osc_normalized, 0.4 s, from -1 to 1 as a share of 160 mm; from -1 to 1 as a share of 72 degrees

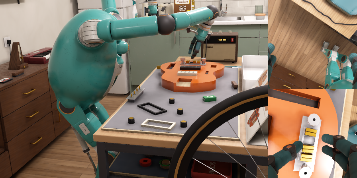R 528 21 967, -36 18 -91, -6 97 22, 33, tips 0 -25 145, 12 24 146, -12 25 146. L 289 453 1054, 0 0 -100, 34 -94 0, 126, tips 0 75 145, 12 -74 147, -12 -74 147. Base. Camera 468 -1771 1324, -14 95 -29, 99 13 -4

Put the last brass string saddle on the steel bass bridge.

[-0.254, 0.114, 0.087, -0.025, -0.115, -0.318, 0.48, 0.000, 0.000, 0.000, 0.000, 0.000, 0.000, 0.000, 0.000, 0.000, 0.000, 0.000, 0.000, 0.000, 0.000, 0.000, -1.00, 0.000, 0.000, 0.000, 0.000, 0.000, 0.000, 0.000, 0.000, 0.000, 0.000, 0.000, 0.000]
